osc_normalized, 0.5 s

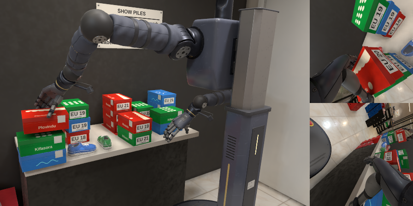R 274 10 25, 40 -4 -91, -9 99 -9, 96, tips 15 -25 115, 21 119 116, 4 120 117, -13 120 113, -27 112 96. L 402 636 208, -6 57 -82, -99 5 10, 96, tips 17 19 119, 21 -107 123, 4 -103 125, -13 -102 121, -28 -98 106. Base. Camera -664 855 508, 78 -57 -23, -58 -81 4

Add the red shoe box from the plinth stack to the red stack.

[0.000, 0.000, 0.000, 0.000, 0.000, 0.000, -0.99, 0.000, 0.000, 0.000, 0.000, 0.000, 0.000, 0.000, 0.000, 0.000, 0.000, 0.000, 0.000, 0.000, 0.000, 0.000, 0.207, -0.601, 0.328, -0.003, -0.007, -0.517, -0.99, -0.011, 0.007, 0.000, 0.000, 0.000, 0.000, 0.000, 0.010, 0.002, 0.000, 0.006, 0.001, 0.000, 0.000, 0.000, 0.000, 0.000, 0.000]
